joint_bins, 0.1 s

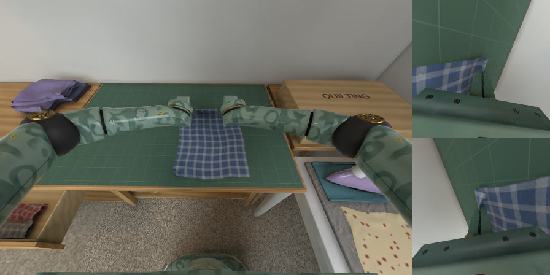R joints 82 20 -95 80 40 -71 14, 693 -87 830, 79 0 -62, -62 1 -79, 2. L joints 84 20 -97 80 41 -70 14, 690 83 828, 78 -2 -62, 62 -1 78, 2. Torso joints 256. Base. Head 0 52. Camera 177 0 1284, 62 0 -78, 0 -100 0

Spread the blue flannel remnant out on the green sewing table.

126 130 128 133 123 125 133 2 126 130 128 133 124 125 132 6 128 128 128 128 128 128
